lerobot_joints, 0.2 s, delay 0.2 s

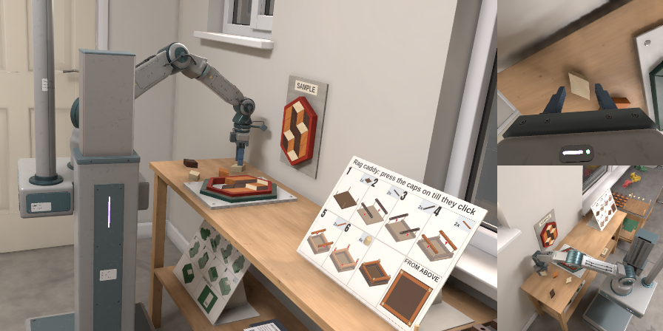R joints 55 59 -26 72 28 56 20, 285 -597 45, 1 0 -100, -96 28 -1, 57. Torso joints 482. Base. Camera -1525 225 585, 87 -42 -27, -41 -91 9
{"j1.pos": 55.0, "j2.pos": 59.0, "j3.pos": -26.5, "j4.pos": 71.6, "j5.pos": 28.3, "j6.pos": 55.5, "j7.pos": 19.8, "grip.pos": 52, "t1.pos": 482.0, "forward.pos": 0.0, "left.pos": 0.0, "turn_left.pos": 0.0}

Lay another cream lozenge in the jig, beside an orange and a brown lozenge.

{"j1.pos": 55.1, "j2.pos": 59.4, "j3.pos": -26.2, "j4.pos": 71.8, "j5.pos": 28.3, "j6.pos": 54.8, "j7.pos": 19.2, "grip.pos": 52, "t1.pos": 482.0, "forward.pos": 0.0, "left.pos": 0.0, "turn_left.pos": 0.0}
